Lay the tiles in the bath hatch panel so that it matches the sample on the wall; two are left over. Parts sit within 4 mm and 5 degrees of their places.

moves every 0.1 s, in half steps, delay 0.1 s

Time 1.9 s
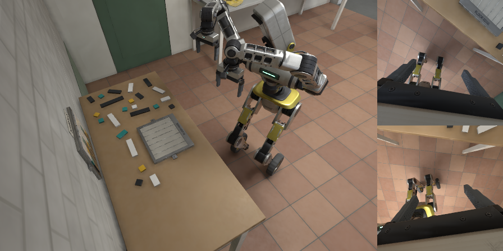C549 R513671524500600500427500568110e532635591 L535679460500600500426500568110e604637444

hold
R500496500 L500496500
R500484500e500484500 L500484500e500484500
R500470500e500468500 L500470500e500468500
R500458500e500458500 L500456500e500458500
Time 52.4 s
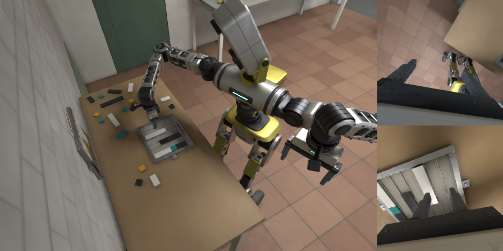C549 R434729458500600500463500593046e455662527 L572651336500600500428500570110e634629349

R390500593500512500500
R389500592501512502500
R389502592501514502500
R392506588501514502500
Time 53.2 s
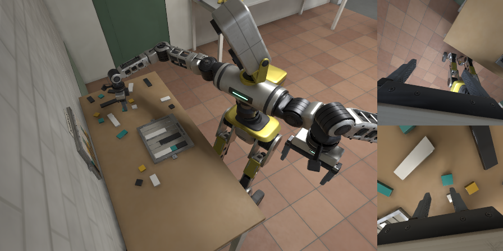C549 R391730495500600499480501598046e454663526 L572651336500600500428500570110e634629349

R486506507
hold
R499500498
hold
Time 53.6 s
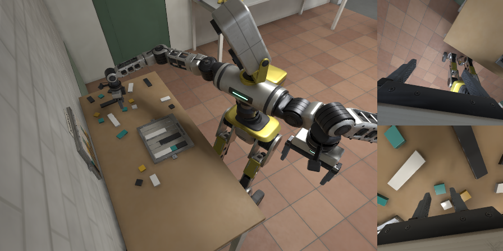C549 R385732500500600500483500599046e452664523 L572651335500600500428500570110e634629349

R502506499
R504524498
R504536500500498500500
R504538500
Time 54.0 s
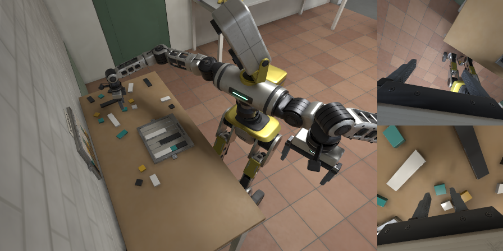C549 R385734500500600501483499599046e452664523 L572651335500600500428500570110e634629349

R503530501
R500516500
R500506500500500500477
hold
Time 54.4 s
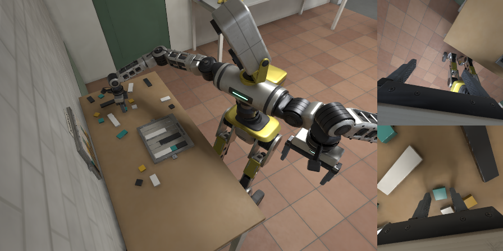C549 R386740500500600501482499598046e452666522 L572651335500600500428500570110e634629349

hold
hold
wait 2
R499488498500500500490
R501474497
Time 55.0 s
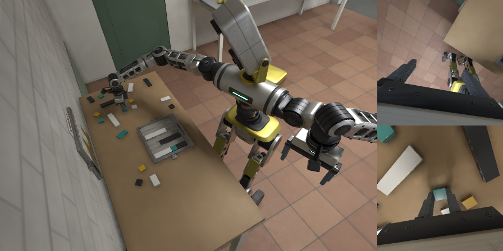C549 R386740500500600501482499598029e452666522 L572651335500600500428500570110e634629349

R510460488
R522452473500498500500
R543460447500492500500
R560474423500490500500
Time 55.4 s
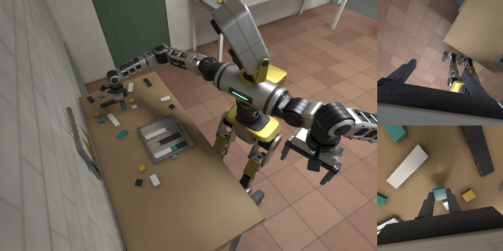C549 R388733497500600500481500598029e453664525 L572651336500600500428500570110e634629349

R573488405499488498500
R580494397499488498500
R585498394499486498500
R585500394499486498500
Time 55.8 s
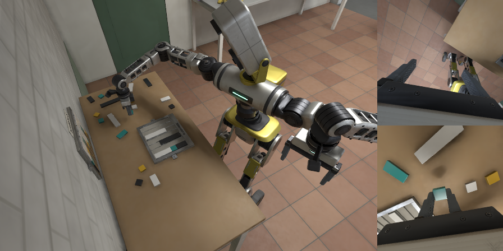C549 R403729478499600501473499596029e455662527 L572651336500600500428500570110e634629349

R585502392499488498500
R583502393499488498500
R583506393499486498500e467518443
R582510396499486498500e466520432
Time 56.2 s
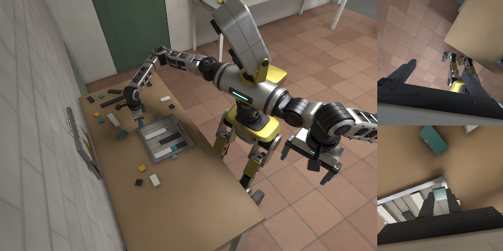C549 R421729455500600500464500593029e450666520 L572651335500600500428500570110e634629349

R576514401500488500500e467522427
R570518413500490500500
R551518436498492501500
R532516461499494498500
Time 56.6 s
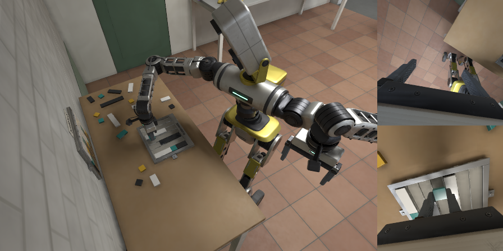C549 R437732434500600501456499590029e443670505 L572651335500600500428500570110e634629349

R514510484
hold
R500500500
hold
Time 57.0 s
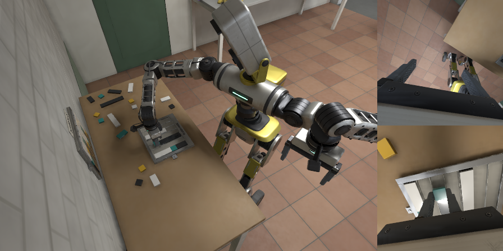C549 R442734429500600500453500588029e442672500 L572651335500600500428500570110e634629349

hold
R499506498
R500510500
R504510503
R509508504
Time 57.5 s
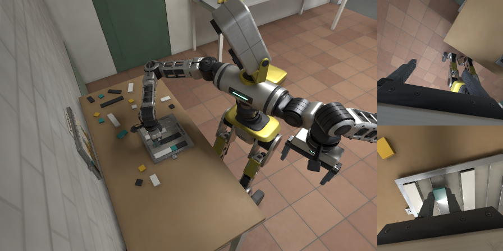C549 R442735428500600500453500588029e442673500 L572651335500600500428500570110e634629349

R506512504
R503514501
R500510500
hold
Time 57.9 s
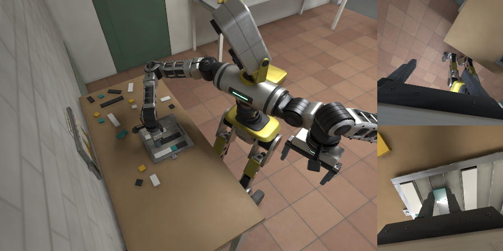C549 R443738429500600500453500588029e442674500 L572651335500600500428500570110e634629349

hold
R500502500500500500510
R500502500500500500509
hold
